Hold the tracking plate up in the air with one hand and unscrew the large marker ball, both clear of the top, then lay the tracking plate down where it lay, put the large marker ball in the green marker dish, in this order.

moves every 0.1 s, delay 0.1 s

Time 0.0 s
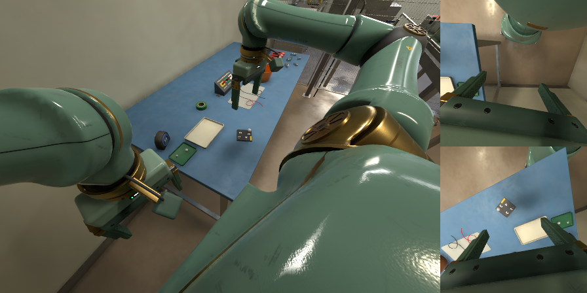C551 R523574362501600500434501425110e590528336 L468578273500600500434500425110e406512235

hold
L500499500e502494499
Re500499500 L500496499e505483497
Re500496500 L501492499e508474495
R500500499e501494500 L501488499e509471494
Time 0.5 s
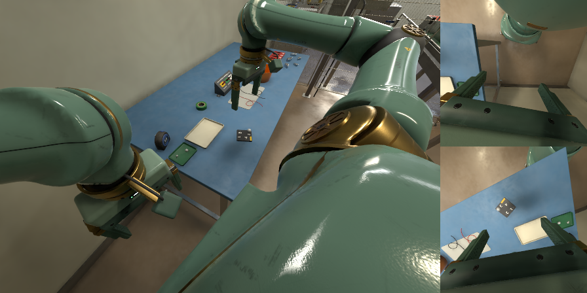C551 R523575362501600500434501425110e589529337 L467578273500600499434500425110e407510235

Re501494500 L501485499e509470494
Re501492500 L500483500e509469493
Re501490500 L500481500e510469494
Re501489500 L500480499e509469494
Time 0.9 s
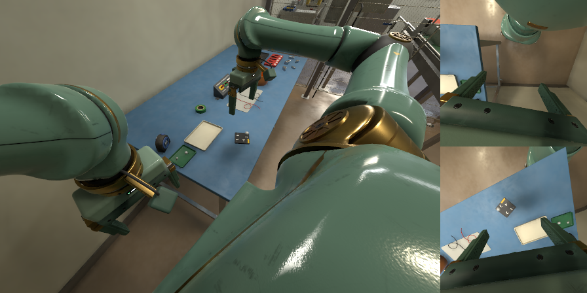C551 R521583364501600500434501425110e588533338 L465578275500600499434500425110e410501233

Re501488499 L500479499e509469494
Re500488499 L500479500e508471494
Re500489499 L500479500e508473495
R500499500e500489499 L500480500e507474496
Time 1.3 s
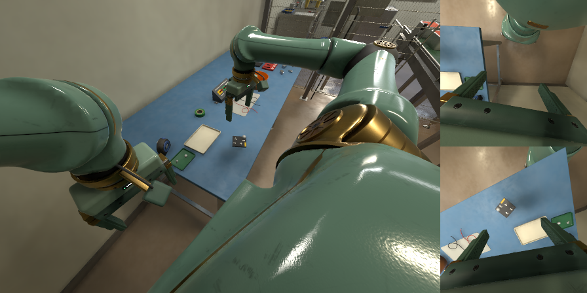C551 R519590366501600500434501425110e586537340 L463578277500600500434500425110e411499233

Re500490499 L500483499e506477496
R500499500e500492499 L500485499e506480497
Re500494499 L500488500e505483497
L499491500e504487498
